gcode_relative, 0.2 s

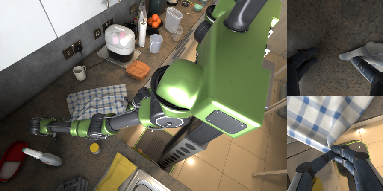R 329 96 952, 26 0 -97, -20 -98 -5, 0, tips 0 -6 144, 12 1 145, -12 4 147. L 605 447 932, 0 8 -100, -4 -100 -8, 73, tips 0 46 145, 12 -44 147, -12 -44 147. Base. Camera 63 467 1903, 23 -49 -84, -84 -53 9

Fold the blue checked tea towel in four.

T1 G91 G1 X0.0 Y0.0 Z0.0 A0.0 B0.0 C0.0 S0.1
T2 G91 G1 X2.0 Y-2.8 Z0.0 A-0.8 B0.1 C0.0 S49.5
T2 M100 (thumb) 0.0 -7.1 0.0
T2 M100 (index) 0.0 6.0 0.0
T2 M100 (middle) 0.0 6.0 0.0
